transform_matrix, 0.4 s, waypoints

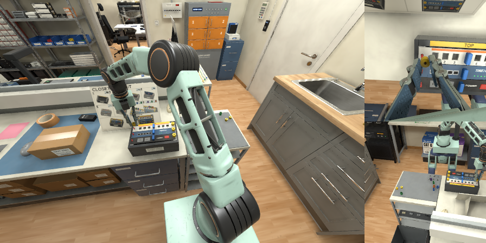R 529 298 168, -1 0 -100, 25 -97 0, 18. Base. Camera -2 119 676, 67 -14 -72, -21 -98 0
matrix: 0.968 0.251 -0.007 0.529 0.251 -0.968 0.001 0.298 -0.006 -0.003 -1.000 0.168; gripper: 0.018
base: 0.000 0.000 0.000

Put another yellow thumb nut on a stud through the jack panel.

matrix: 0.958 0.286 -0.004 0.531 0.286 -0.958 0.009 0.306 -0.002 -0.010 -1.000 0.156; gripper: 0.000
